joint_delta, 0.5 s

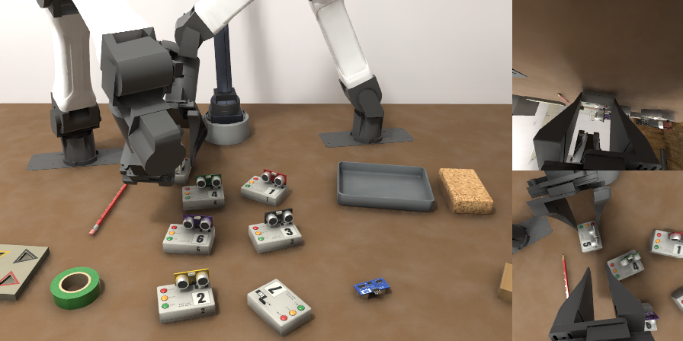R joints 25 21 98 84 71 37, 241 -125 90, -48 14 -87, 27 96 0, 25. L joints 93 26 102 40 134 72, 129 -107 17, 68 -19 -70, 27 96 0, 49. Camera 1000 -105 480, -86 15 -49, 17 99 0

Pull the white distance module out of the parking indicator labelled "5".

R534484572439491523501 L500500500500500500490
